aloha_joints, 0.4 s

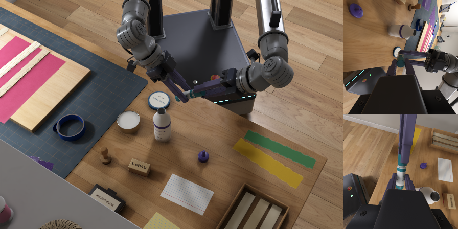R joints 17 115 115 38 -80 -78, 735 -223 117, 34 53 -77, 84 -54 0, 22. L joints -14 202 230 49 -104 1, 761 -184 149, -41 -65 -64, -14 -65 75, 23. Torso joints 572. Camera 1498 -409 1116, -57 11 -81, 21 98 -2
[-0.241, 0.202, 0.230, 0.851, -1.816, 0.018, 0.28, 0.289, 0.115, 0.115, 0.666, -1.394, -1.353, 0.28, 0.572]

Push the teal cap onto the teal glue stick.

[-0.254, 0.200, 0.227, 0.827, -1.798, 0.018, 0.01, 0.291, 0.114, 0.114, 0.693, -1.388, -1.360, 0.00, 0.573]
